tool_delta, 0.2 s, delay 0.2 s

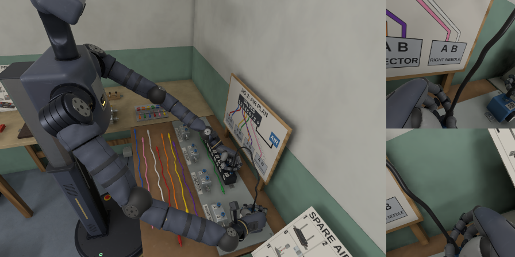R 272 753 443, 17 50 85, 99 -11 -13, 0, tips 20 38 105, 19 58 108, 7 45 63, -10 43 56, -22 42 51. L 216 755 615, 9 61 -79, -100 3 -9, 0, tips 19 -36 104, 20 -56 108, 6 -46 62, -10 -43 55, -22 -42 51. Base. Camera 843, 3 63 78, 100 -4 0

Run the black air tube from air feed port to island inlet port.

R498499502501500501500t500499500i500501500m500500500r500500500l500500500 L498500502500499500501t500501500i500500500m500500500r500500500l500500500 B500500500
